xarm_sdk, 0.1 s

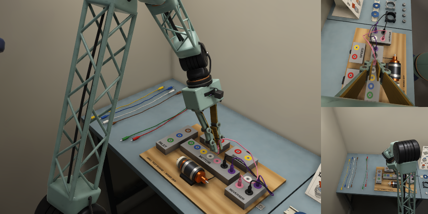R 65 -582 117, -36 -1 -93, 1 100 -2, 11. Camera -551 133 897, 67 -51 -55, -62 -78 -4
arm.set_servo_cartesian([64.9, -582.0, 117.2, -179.1, -21.0, 179.3])
arm.set_gripper_position(55)

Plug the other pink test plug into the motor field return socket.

arm.set_servo_cartesian([64.6, -582.0, 108.9, -179.7, -20.9, 179.6])
arm.set_gripper_position(1)
